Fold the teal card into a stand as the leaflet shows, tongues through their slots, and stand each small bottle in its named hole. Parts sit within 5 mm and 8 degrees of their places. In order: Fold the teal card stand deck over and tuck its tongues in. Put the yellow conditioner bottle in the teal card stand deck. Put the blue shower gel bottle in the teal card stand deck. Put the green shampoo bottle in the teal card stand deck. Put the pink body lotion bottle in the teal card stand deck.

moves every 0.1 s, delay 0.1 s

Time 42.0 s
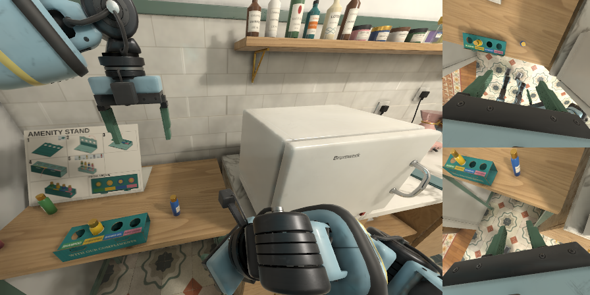C527 R497588300458582539569501573042e585583292 L456534329501600500597499522095e405508281 E499529

hold
E511501
E536502
E569504
E601506
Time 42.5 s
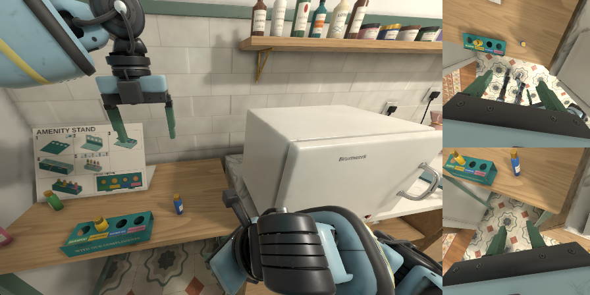C528 R503588300461582543575500567042e590583285 L464534333501600500599499514095e409508288 E503529

E625507
E635507
E632507
E614506
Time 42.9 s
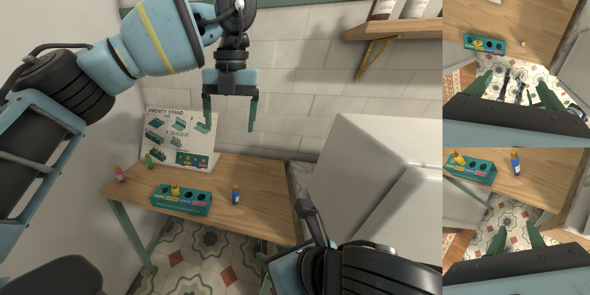C529 R538588290488582557598500520042e605583233 L521533338501600500593499462095e451507327 E534530

E584505
hold
hold
hold
